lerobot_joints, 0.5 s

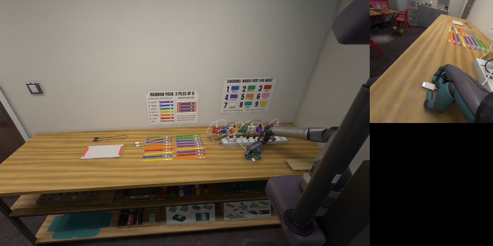R joints 41 94 68 77 139 -70 118, 482 78 -3, -44 0 -90, 1 100 0, 15, tips 17 26 106, 17 68 108, 6 44 74, -10 40 66, -22 39 59. Torso joints 717. Base. Camera -382 535 823, 85 1 -52, 0 -100 0
{"j1.pos": 40.9, "j2.pos": 93.6, "j3.pos": 67.9, "j4.pos": 77.0, "j5.pos": 138.9, "j6.pos": -69.7, "j7.pos": 117.5, "grip.pos": 16, "thumb_x.pos": 17.1, "thumb_y.pos": 25.7, "thumb_z.pos": 106.4, "index_x.pos": 17.2, "index_y.pos": 68.2, "index_z.pos": 107.8, "middle_x.pos": 6.5, "middle_y.pos": 43.6, "middle_z.pos": 73.9, "ring_x.pos": -9.9, "ring_y.pos": 40.2, "ring_z.pos": 65.7, "little_x.pos": -21.6, "little_y.pos": 39.4, "little_z.pos": 59.1, "t1.pos": 717.3, "forward.pos": 0.0, "left.pos": 0.0, "turn_left.pos": 0.0}

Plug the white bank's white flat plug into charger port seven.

{"j1.pos": 38.6, "j2.pos": 94.7, "j3.pos": 67.5, "j4.pos": 73.0, "j5.pos": 140.5, "j6.pos": -74.0, "j7.pos": 117.2, "grip.pos": 16, "thumb_x.pos": 16.8, "thumb_y.pos": 25.7, "thumb_z.pos": 106.5, "index_x.pos": 17.3, "index_y.pos": 69.0, "index_z.pos": 107.8, "middle_x.pos": 6.5, "middle_y.pos": 44.4, "middle_z.pos": 73.2, "ring_x.pos": -9.9, "ring_y.pos": 40.3, "ring_z.pos": 65.4, "little_x.pos": -21.4, "little_y.pos": 39.3, "little_z.pos": 59.2, "t1.pos": 717.2, "forward.pos": 0.1, "left.pos": 0.1, "turn_left.pos": 0.0}
